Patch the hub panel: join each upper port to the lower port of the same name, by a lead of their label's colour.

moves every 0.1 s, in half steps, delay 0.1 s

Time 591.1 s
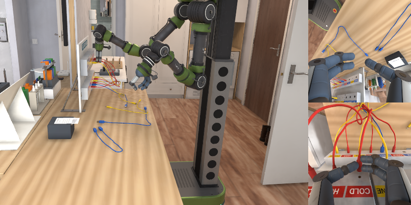C518 R406593756494600499519500402003t500489627i512510631m488510631e493570747 L486597597476594523432500427021t500520630i512482630m488482631e567592643

R487494498
R488498499
R493502500500500500500
R494504501
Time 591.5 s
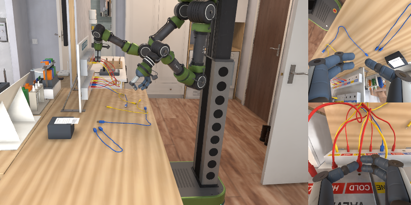C518 R404593756496600499519500402003t500489627i512510631m488510631e490567747 L486597597476594523432500427021t500520630i512482630m488482631e567592643

R496504499
R497502501
R497500501
R496498499
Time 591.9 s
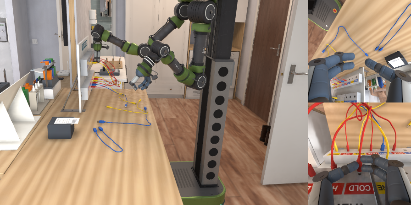C518 R403594756495600499519500402003t500489627i512510631m488510631e490567747 L486596597476594523432500427021t500520630i512482630m488482631e567592643

R493496500
R491496499
R490496501
hold
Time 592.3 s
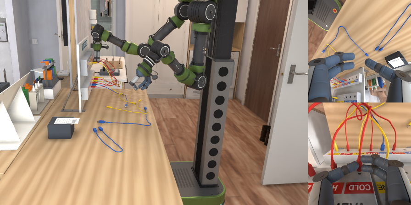C518 R403593756496600499519500402003t500489627i512510631m488510631e490567747 L486596597475594523432500427021t500520630i512482630m488482631e567592643

hold
hold
R497500501
R503500502
